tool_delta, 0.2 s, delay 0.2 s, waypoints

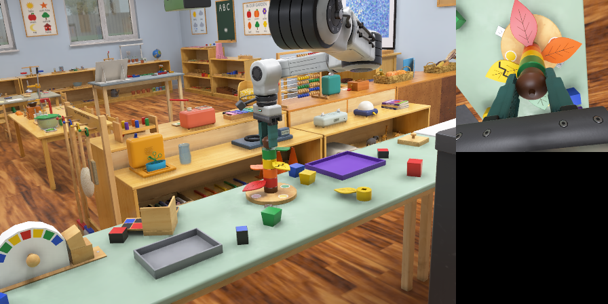R 103 382 1384, 0 100 0, -47 0 88, 40. Base. Camera 1368, -2 28 96, 100 7 0

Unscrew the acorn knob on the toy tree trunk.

R501500500500500401491 B500501500
